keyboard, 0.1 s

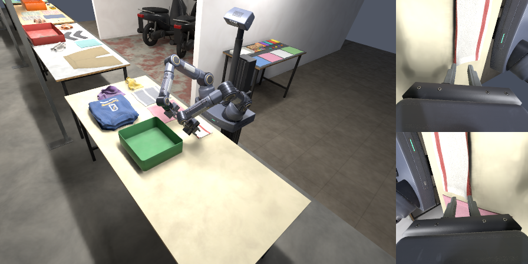R -78 979 1333, 45 81 38, -62 59 -52, 27. L 67 978 1160, 45 81 38, 61 -59 52, 27. Base. Camera 1045, 5 64 76, 100 -8 0

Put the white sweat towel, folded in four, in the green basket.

R> r6 k2 j2 x1 L> r4 k2 j2
